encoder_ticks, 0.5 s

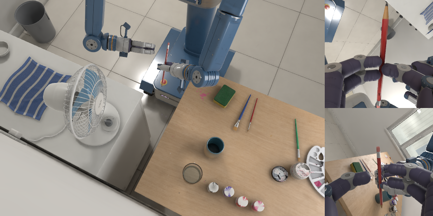R joints 133 -3 102 70 -93 -118, 455 5 293, -35 92 -16, 48 32 82, 24, tips 0 -21 129, 12 20 130, -12 20 131. L joints 142 3 103 50 -69 84, 482 64 248, -23 -74 -63, 55 -63 55, 0, tips 0 13 129, 12 -4 131, -12 -4 130. Torso joints 687. Camera 967 324 1196, -31 -19 -93, -44 90 -3
3559,2014,3204,2847,990,707,24,0,-21,129,12,20,130,-12,20,131,3662,2079,3221,2616,1265,3008,0,0,13,129,12,-4,131,-12,-4,130,687

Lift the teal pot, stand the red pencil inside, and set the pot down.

3564,1907,3229,2951,972,676,18,0,-16,129,12,15,130,-12,15,131,3662,2078,3221,2617,1265,3008,0,0,3,122,12,6,125,-12,3,126,687
